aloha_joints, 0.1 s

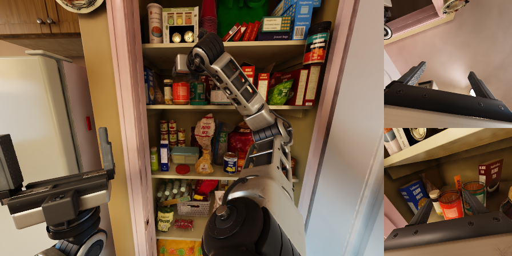R joints 52 109 4 109 -128 85 -137, 292 -588 1415, 64 -77 -7, -77 -64 0, 77. L joints 77 -22 -95 67 79 95 132, 332 -193 1253, 0 0 100, 67 75 0, 103. Torso joints 383. Camera 73 -87 1311, 34 -92 -21, -94 -35 0
[1.348, -0.377, -1.665, 1.172, 1.381, 1.660, 2.302, 0.93, 0.909, 1.902, 0.073, 1.895, -2.231, 1.479, -2.391, 0.70, 0.383]

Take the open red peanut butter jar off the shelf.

[1.348, -0.378, -1.665, 1.170, 1.381, 1.660, 2.303, 0.93, 0.905, 1.893, 0.062, 1.880, -2.244, 1.462, -2.396, 0.70, 0.383]
